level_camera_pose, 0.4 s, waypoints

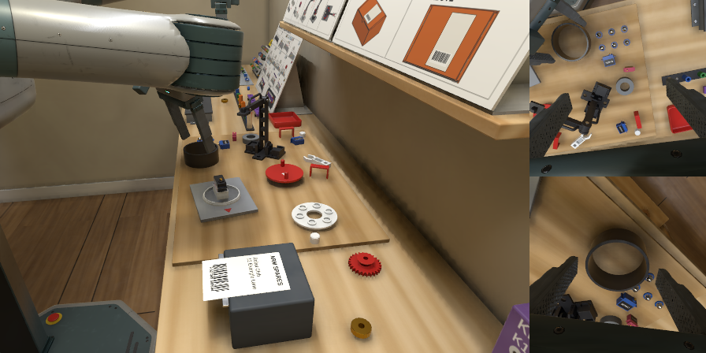R -177 361 873, 20 96 19, -68 0 73, 106. L -109 172 995, 0 100 0, -10 0 99, 128. Camera 433, 0 47 88, 100 0 0
R456590468520596519432500573106 L473543499500600500490500599128

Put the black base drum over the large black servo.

R458600470520596519432500573106
